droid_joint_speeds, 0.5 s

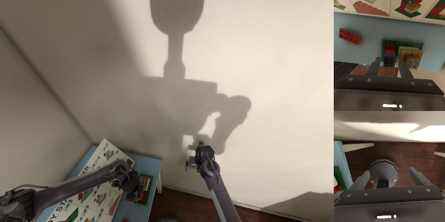R joints -4 1 -15 98 6 -94 9, 421 -139 147, 0 0 -100, 0 -100 0, 110. L joints 15 48 -59 106 -64 -49 27, 282 187 96, 0 0 -100, 100 -8 0, 50. Torso joints 914. Base. Camera 137 10 871, 73 8 -68, 10 -99 0

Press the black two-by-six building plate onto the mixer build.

[0.00, 0.00, 0.00, 0.00, 0.00, 0.00, 0.00, 0.00, -0.04, 0.13, 0.06, 0.24, -0.13, -0.01, 0.19, 0.55, 0.000, 0.000, 0.000, 0.000]
